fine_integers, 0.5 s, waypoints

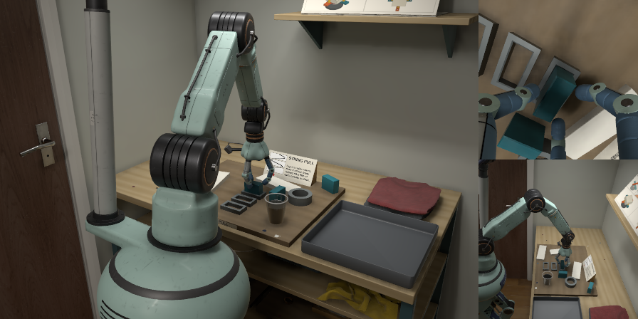R 479 152 870, 0 0 -100, 100 1 0, 48, tips 0 -33 147, 27 16 146, -27 16 146. Base. Camera -642 -587 1489, 75 54 -37, 58 -82 -2
47928,15194,86987,22126,22247,37,4760,0,-3299,14691,2685,1582,14624,-2701,1572,14635,0,0,0

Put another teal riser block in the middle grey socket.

53432,8778,90283,23668,20702,15,5380,0,-3502,14690,3054,1785,14676,-2980,1752,14701,-21,1,0
